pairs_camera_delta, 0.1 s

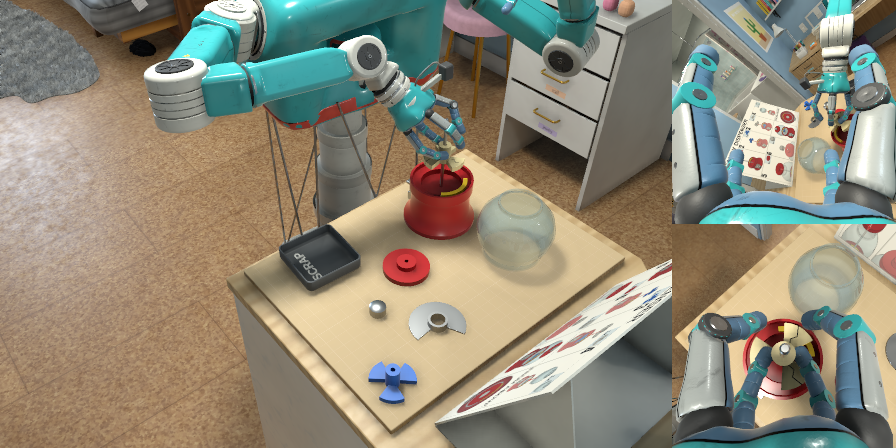R 195 -140 1145, 73 58 36, -59 80 -11, 37, tips 0 -29 123, 29 0 123, 0 21 126, -23 0 126. L 295 -429 1118, -60 61 -52, -80 -39 47, 126, tips 0 73 123, 73 0 123, 0 -73 123, -73 0 123. Camera 863, -4 -73 -68

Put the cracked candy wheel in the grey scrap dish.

R: position x=-2 y=-36 z=-32 rotation rx=+0.0 ry=+0.0 rz=+0.1 grip=-4 thumb thumb_x=+0 thumb_y=+0 thumb_z=+0 index index_x=+0 index_y=+0 index_z=+0 middle middle_x=+0 middle_y=-4 middle_z=-1 ring ring_x=+4 ring_y=+0 ring_z=-1 | L: position x=+0 y=+0 z=+0
